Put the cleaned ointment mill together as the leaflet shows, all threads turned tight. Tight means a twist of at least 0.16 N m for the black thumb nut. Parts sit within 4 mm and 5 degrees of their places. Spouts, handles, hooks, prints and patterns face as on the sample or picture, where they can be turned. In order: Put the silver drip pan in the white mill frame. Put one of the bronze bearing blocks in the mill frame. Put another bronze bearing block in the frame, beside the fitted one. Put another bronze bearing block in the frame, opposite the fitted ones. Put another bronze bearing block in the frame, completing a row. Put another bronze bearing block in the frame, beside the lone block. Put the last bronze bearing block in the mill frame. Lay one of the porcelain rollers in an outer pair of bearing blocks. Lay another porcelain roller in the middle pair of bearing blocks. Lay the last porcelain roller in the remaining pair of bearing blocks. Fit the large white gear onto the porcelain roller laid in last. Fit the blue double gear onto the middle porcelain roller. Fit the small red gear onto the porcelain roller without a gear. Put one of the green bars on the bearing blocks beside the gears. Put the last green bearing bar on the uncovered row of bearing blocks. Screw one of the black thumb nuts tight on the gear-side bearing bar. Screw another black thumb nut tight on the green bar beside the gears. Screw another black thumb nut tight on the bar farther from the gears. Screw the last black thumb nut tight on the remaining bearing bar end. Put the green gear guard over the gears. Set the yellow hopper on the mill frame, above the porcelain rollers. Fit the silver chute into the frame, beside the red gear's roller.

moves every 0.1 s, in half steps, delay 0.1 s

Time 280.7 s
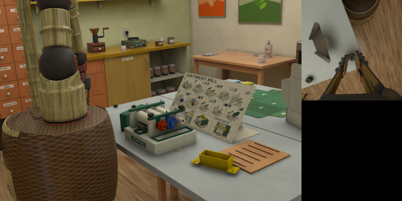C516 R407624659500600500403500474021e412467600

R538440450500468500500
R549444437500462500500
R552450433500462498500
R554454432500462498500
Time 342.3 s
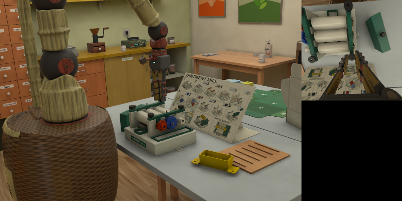C516 R505595596500600500465500594021e449447555

R498496499500614500500
R498496499500614500500
R498496499500608500500
R498496499500582500500
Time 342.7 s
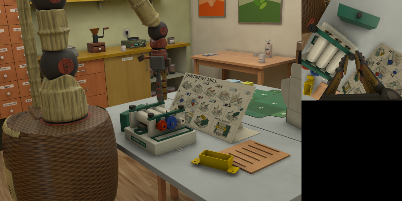C516 R505595596500600500545500589021e449447555

R498496500500554500500
R498496500500540500500
R498496500500538500500
R498496500500538500500
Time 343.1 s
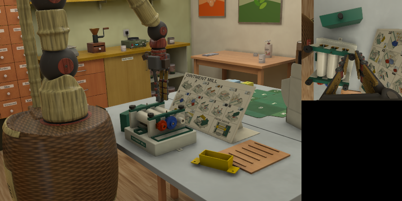C516 R505595596500600500570500571021e449447555

R500496500500544502500
R500496500500568502500
R500496500500592500500
R500496500500580500500
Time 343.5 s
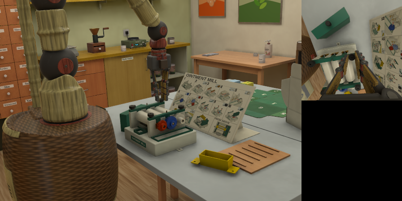C516 R505595596500600500596500527021e449447555

R500498498500470500500
hold
hold
hold
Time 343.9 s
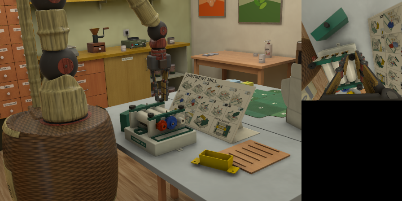C516 R505595596500600500592500539021e449447555

hold
R500498498500530500500
R500498498502558500500
R500498498502546500500
hold
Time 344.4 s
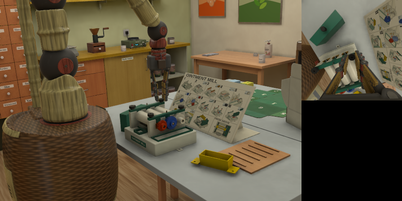C516 R505595596500600500598500520021e449447555

hold
R500498498500502500500
hold
hold
R500498498500502500513
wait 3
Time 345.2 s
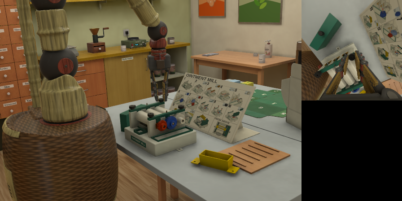C516 R505595596500600500599500513021e449447555

hold
hold
R499496496
hold
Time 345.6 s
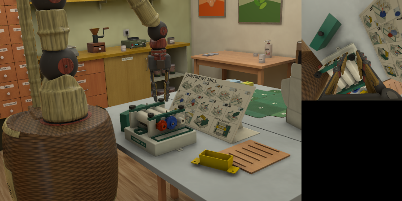C516 R505595596500600500599500512034e449447555

hold
hold
R500478498500498500496
R496462499500494500500
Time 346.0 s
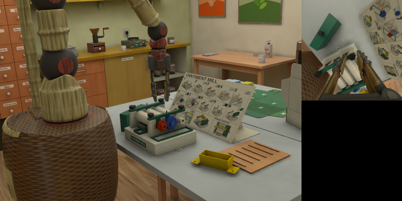C516 R505595596500600500599500512034e448447554

R479460509502482500500
R461474517500472500500
R454486523500466500500
R451498526500466502500
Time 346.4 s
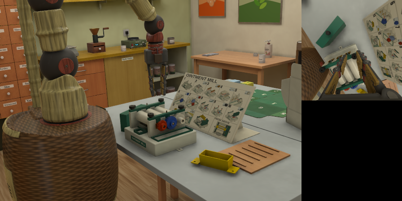C516 R500588598501600500596499527030e442444552

R449504526500466502500
R449506526500464500500
R448508524502464500500
R450512524502464501500
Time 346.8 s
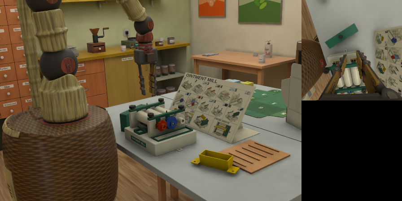C516 R490590604501600499587499548030e439444553

R452516523500466502500
R452520523500466502500
R455524521500466502500
R461526517502468501500
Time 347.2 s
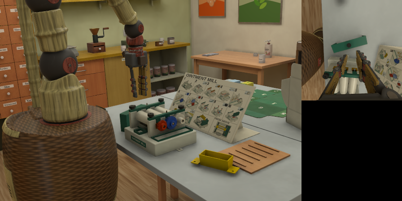C516 R480593609501600500572500570030e437445556

R474524510502476501500
R486520503500486500500
R496510499500494500500
R500502498
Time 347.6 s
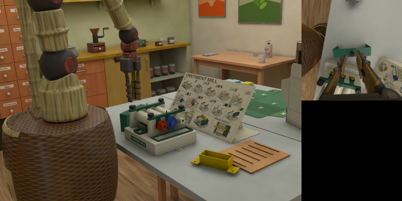C516 R474600612500600499557500582030e438447561

hold
hold
R500510500
R500524500
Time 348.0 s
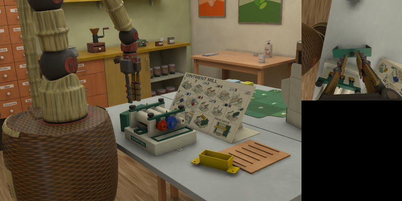C516 R474600612500600500557500582030e438447561

R500528498
R499524496502500500477
R500518498
R497514497
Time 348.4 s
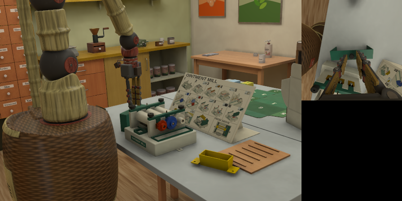C516 R474606613500600500557500582030e441450565

hold
R500500498
hold
hold
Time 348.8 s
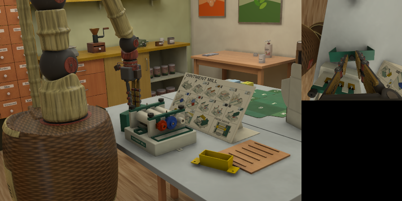C516 R474608613500600500557499582021e441450566

hold
hold
R500474498
R499446496500502500500
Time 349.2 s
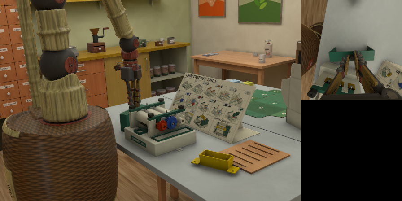C516 R474608613500600500557499582016e441450566

R501416494500506500500
R503400487500508500500
R512392481500510500500
R516392472500510500500
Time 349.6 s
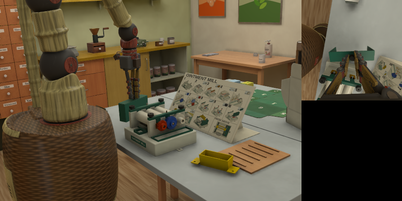C516 R474590611501600501561499579016e432442551

R524398462499510502500
R530404450498512500500
R537414440498512500500
R543424430500510500500
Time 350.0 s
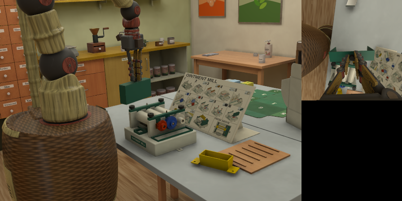C516 R480569603500600501567499574016e423438537

R551440420500510500500
R554454414498510499500
R557468409498512499500
R558480406498512499500
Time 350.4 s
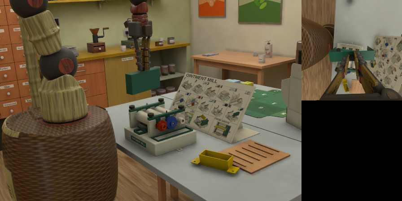C516 R491558586500600502573499569016e417437532

R560494404498510499500
R560506406498510499500
R558518406498512499500
R557528409498510499500
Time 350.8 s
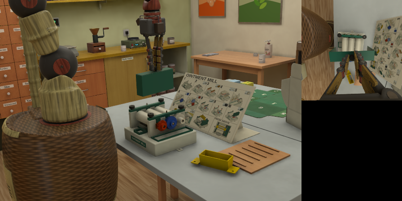C516 R503558567499600502578499563016e420437533

R549538419498510499500
R540544435498508499500
R525542459498506499500
R512538479498504499500
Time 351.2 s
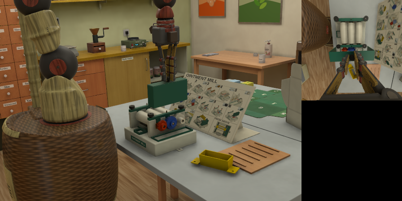C516 R513567552499600502582500557016e430438535

R502522491
hold
hold
hold
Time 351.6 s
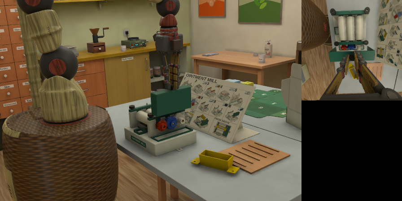C516 R514571550500600501583500556016e432439535

R498516499
R496534499
R496546499
R500546498
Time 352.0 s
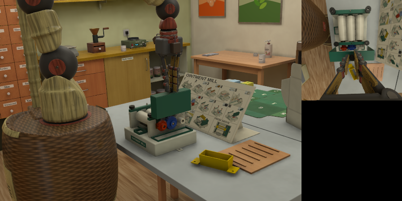C516 R514575550500600501583500556016e434439535

R500546498
R498546499
R498544499
R498540499
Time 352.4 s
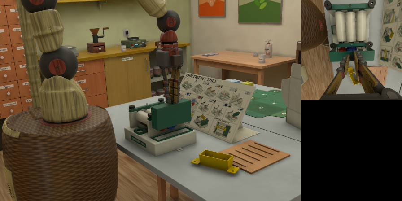C516 R514587550499600501583500556016e443443537

R500530500
R498520500
R498512499
R498510499
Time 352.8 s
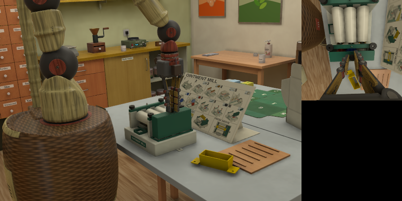C516 R514594550500600501583500556016e448445538

hold
R500500500
hold
hold
R498500499500500500514
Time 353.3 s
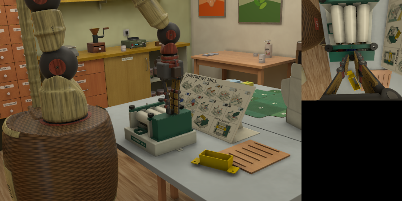C516 R514595550500600501583500556016e448445538

hold
hold
hold
hold
hold
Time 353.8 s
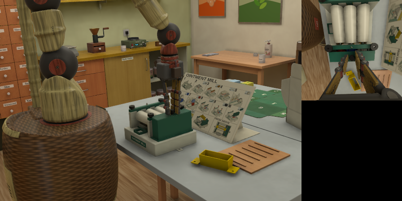C516 R514596550500600501583500556030e449445538

hold
hold
R498476499
R503456493500498500530
R520452471500494498500
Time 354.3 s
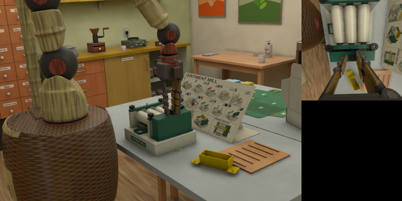C516 R514593550500600501583500556030e445444537

R539464446500488500500
R553488428500486500500
R560512421500484500500
R557528419498484500500
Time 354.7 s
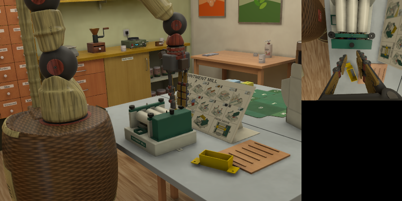C516 R521587540500600501578499562035e448444534

R555534419498486500500
R554540422498486499500
R553544426498484499500
R551550429498484499500
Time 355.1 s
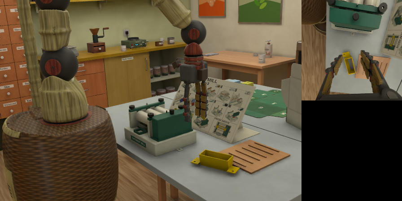C516 R534594523499600501571500571060e462449529

R550554433498484499500
R540558443499486496500
R531556456499488496500
R518548473498490499500
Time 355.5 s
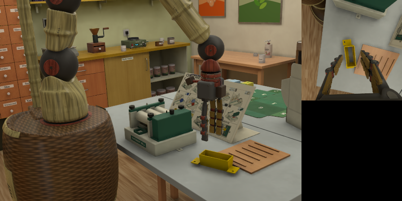C516 R545608508499600501561499579060e479461520

R507536488498494499500
R501520498
R498504500
hold
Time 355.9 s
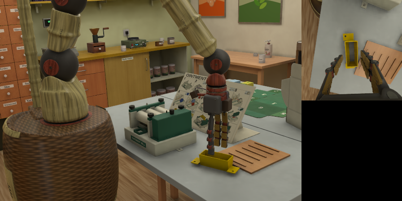C516 R547615505499600500558500581060e483464518

hold
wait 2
R499496502
hold
R497496503
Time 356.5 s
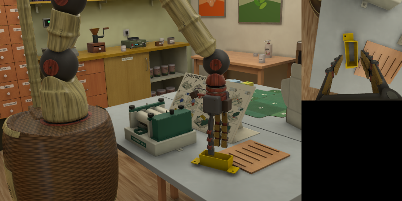C516 R547615506500600500558500581060e483464519

hold
hold
hold
R498510500
R498522499
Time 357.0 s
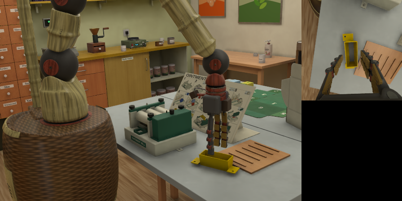C516 R547615506500600500558500581060e483464519

R498528499
R498524500500500500480
R496520501
R496512501
